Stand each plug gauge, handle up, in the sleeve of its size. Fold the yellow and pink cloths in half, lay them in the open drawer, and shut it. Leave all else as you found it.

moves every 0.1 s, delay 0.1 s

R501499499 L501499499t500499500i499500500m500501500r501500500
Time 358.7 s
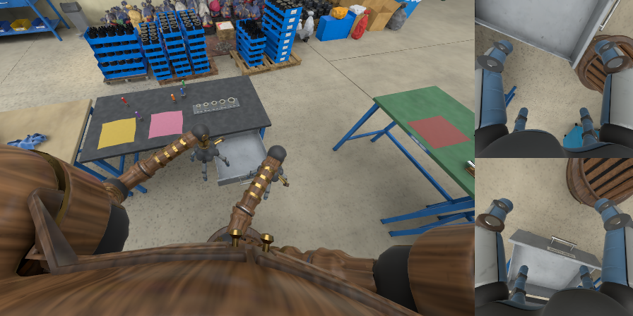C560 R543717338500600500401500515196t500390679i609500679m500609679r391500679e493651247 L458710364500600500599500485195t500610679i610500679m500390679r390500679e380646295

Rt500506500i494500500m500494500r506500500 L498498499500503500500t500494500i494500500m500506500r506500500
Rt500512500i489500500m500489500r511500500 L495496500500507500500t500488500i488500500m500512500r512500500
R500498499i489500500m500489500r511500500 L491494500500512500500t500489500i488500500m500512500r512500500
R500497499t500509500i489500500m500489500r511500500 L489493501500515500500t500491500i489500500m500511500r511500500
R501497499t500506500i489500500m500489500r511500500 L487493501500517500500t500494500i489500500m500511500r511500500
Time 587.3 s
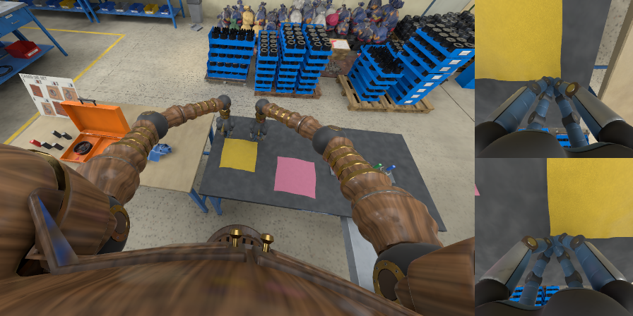C560 R534721417500600500441500581000t500491678i512498679m501507678r490500679e580613330 L481721425500600500419500441002t500511682i512501682m501489683r489499683e419613348

Rt500505497i490503494m500492495r511501494 Lt500493496i491500495m499509495r508501495
R501498496t500501498i496503497m500497498r505501497 L500498498t500494497i492500496m499508496r507501496
Rm501497497r505501497 L500498498i493499496m499507496r507502496
R500499498i495502497m501496497 Lt500495497
hold
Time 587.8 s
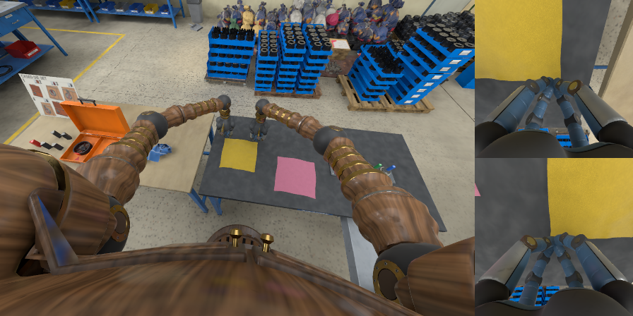C560 R534721416500600500441500581000t500490678i514499680m502509679r488500680e581614330 L481721424500600500419500441002t500510681i512500681m501488682r489499681e419613348

Rr505501497 Lm499508496
Rt500502499m500496498 Lt500494497i492499496r508502496
Lr508501496
Lt500494497
hold
Rr505502497
hold
Lr507502496
Ri495501497r505501497 Lt500495497i492498496
Li493498496
Lt500495496m499508495
Li492498495r508501495
Lt500494496m498509495
R501498497t500498500i498501499m500500499r502501499 L500499497t500498498i496499497m498505497r504501497
R501498495t500481503i515501502m500518502r484501502 L499499495t500517502i515499501m498486501r485501501
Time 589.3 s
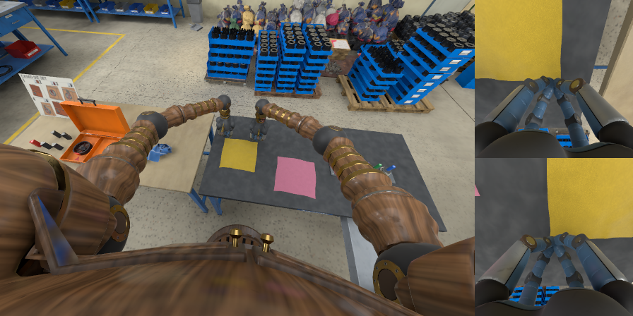C560 R534721416500600500441500581000t500490678i514499679m502510679r488501679e581614330 L481721424500600500419500441002t500510680i512500680m501489681r489499680e419613348

R501499493t500461502i530501501m500543504r463501501 L498498494t500538501i541499503m498460502r460502503
R501499491501500500500t500459501i541501501m500540501r461500501 L498498492501500501500t500540500i548499502m499452501r452501501
R501498490501500499500t500475499i531500499m499527499r473499499 L498499491t500527498i533500498m500466498r467500498
R501498490t500487498i520500498m499516497r482499498 L498499491t500515497i516500496m500483496r483500496
R501499490i508500499r491499499 L497498491501500500500r495500497
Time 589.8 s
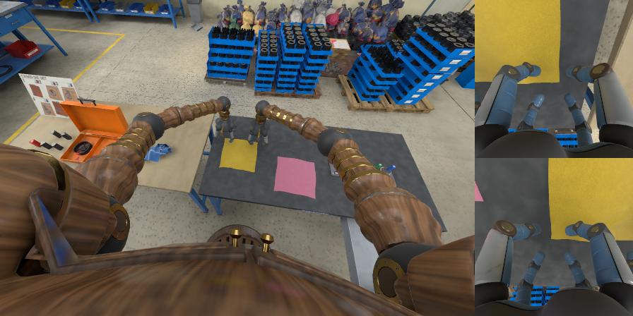C560 R534721413501600501441500581080t500449680i549500680m502548680r452502680e585614328 L480721421499600501419500441082t500550680i553499682m499448682r448501682e415614346

R501499489500500500500 L497498490t500504499i502500499r498500499
R500498488501500499500i501500500 L497499489t500501500m501499500
R501498488 L496499488501500501500m501500500
R501498486i499500500 L496498488i499501500e495499499
R501498486500500499500t500501500m499499500r500499499 L497498487t500499500m500501500r501500500
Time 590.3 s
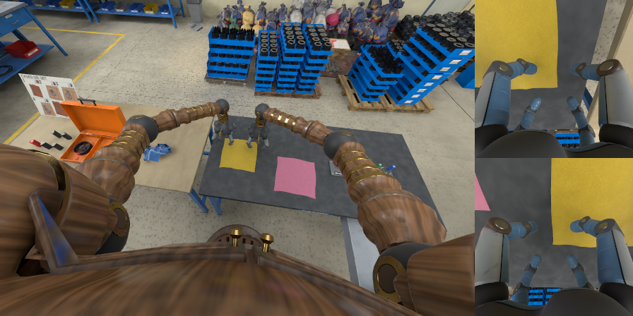C560 R534721408503600502441500581093t500444678i557500679m501556679r444501679e591616326 L478720417499600503419501441094t500557679i557499679m500443679r444500679e409615344

R501498486i499500500r500499500e506499498 L496498487501500501500m500501500
R501499485501500499500 L496499486
R502498486 L495498487501500501500
R501499486500500499500 L496498487
R501499486500500499500 L496499487501500501500
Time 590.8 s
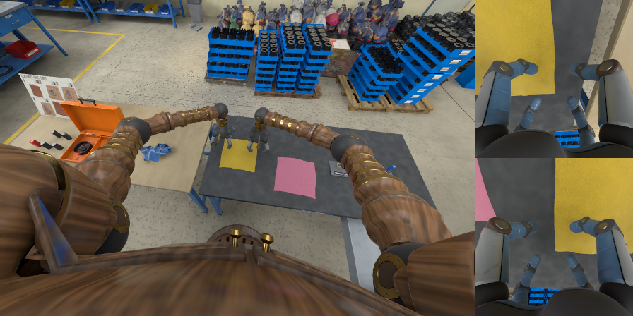C560 R535720400504600504441500581092t500445678i556500679m500556679r444500679e598616323 L475720410497600505419501441092t500556679i556500679m500444679r444500679e402615342

R500500485500500499500 L496500486
R501501486501500499500 L496501487501500501500
R501503487501500499500 L496503489e498500499
R501505488500500499500 L497505490501500501500
R501506490500500499500 L497506492
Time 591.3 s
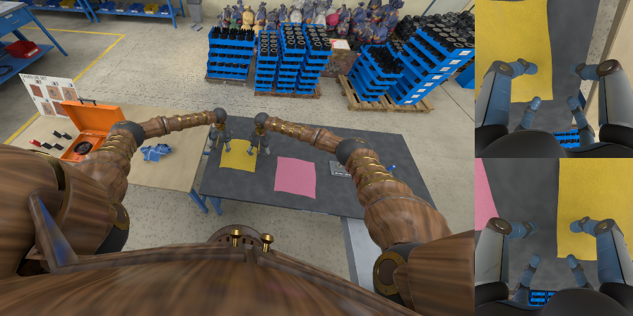C560 R535721393506600505441500581092t500445678i556500679m500556679r444500679e602618320 L473721404496600507419501441092t500556679i556500679m500444679r444500679e397616339

R501507492 L498507493
R501508494e497502500 L499508494
R500508496 L500507496
R500507497 L500506498
R501506498 L500506498
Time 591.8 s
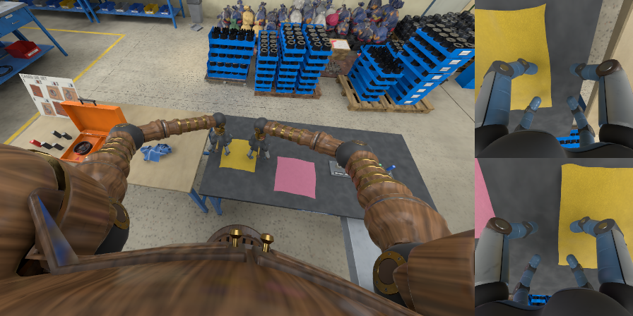C560 R535725390507600505442500581092t500445678i556500679m500556679r444500679e602620319 L472725401495600507419500441092t500556679i556500679m500444679r444500679e396618337

R501505498 L500506498
R500505498 L501505498
R500505499 L501504499
R501504499 L500503499
R501502499 L500502499
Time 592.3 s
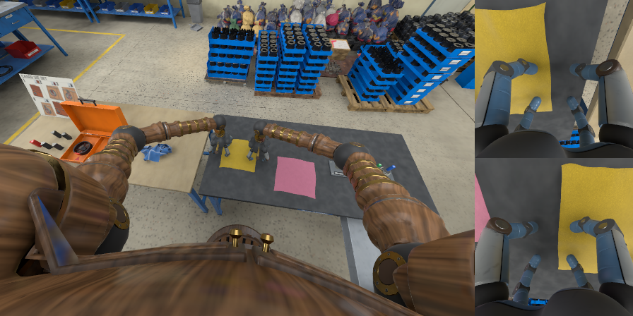C560 R535729390507600505441500581092t500445678i556500679m500556679r444500679e601622318 L472729400495600507419500441092t500556679i556500679m500444679r444500679e397620336

R501501499 L500501499
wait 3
Li499500500
hold
L500500500
hold
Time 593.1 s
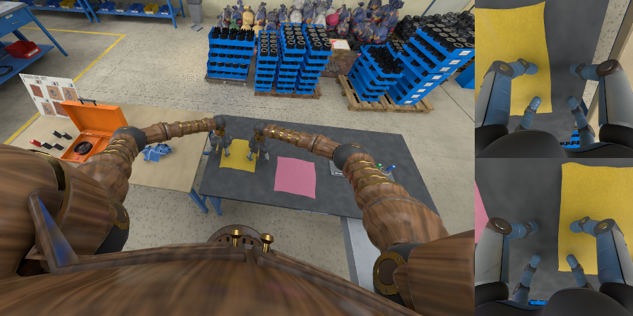C560 R535730390507600505441500581092t500445678i556500679m500556679r444500679e601622318 L471730401496600507419500441092t500556679i556500679m500444679r444500679e398620336

R500500499
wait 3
R501500499 L500501499
R501501499 Li498500500
Ri500500499 L500501500
L500502500
hold
hold
Ri499500501 Li499499500
hold
